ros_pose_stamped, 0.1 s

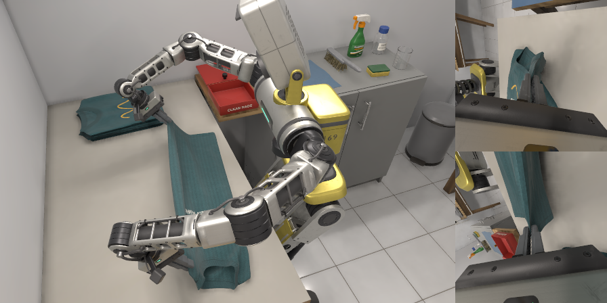R 405 -296 897, -61 0 -79, 79 0 -61, 4. L 411 329 896, -62 0 -79, 79 0 -62, 4. Base. Camera 407 828 1748, -15 -72 -68, -98 21 -1
right_pose: {position: {x: 0.4053, y: -0.2958, z: 0.8967}, orientation: {x: -0.670, y: -0.668, z: 0.228, w: 0.230}}
right_gripper: {position: 0.0044}
left_pose: {position: {x: 0.4110, y: 0.3288, z: 0.8961}, orientation: {x: -0.669, y: -0.667, z: 0.231, w: 0.232}}
left_gripper: {position: 0.0044}
base: {forward: 0.0000, left: 0.0000, turn_left: 0.000}

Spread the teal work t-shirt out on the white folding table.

right_pose: {position: {x: 0.4155, y: -0.2960, z: 0.8826}, orientation: {x: -0.670, y: -0.667, z: 0.228, w: 0.231}}
right_gripper: {position: 0.0066}
left_pose: {position: {x: 0.4212, y: 0.3287, z: 0.8821}, orientation: {x: -0.669, y: -0.667, z: 0.230, w: 0.233}}
left_gripper: {position: 0.0059}
